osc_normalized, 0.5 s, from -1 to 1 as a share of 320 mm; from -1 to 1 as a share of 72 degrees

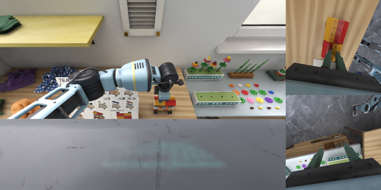R 202 -597 243, 0 0 -100, 1 100 0, 66. L 399 -103 138, 1 -1 -100, -100 1 -1, 15. Base. Head 0 57. Camera 114 0 625, 55 0 -84, 0 -100 0

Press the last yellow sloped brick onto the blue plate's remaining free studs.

[0.000, 0.000, 0.000, 0.000, 0.000, 0.000, -0.21, -0.037, 0.000, 0.018, 0.000, 0.000, 0.000, 0.73, 0.000, 0.000, 0.000, 0.000, 0.000]
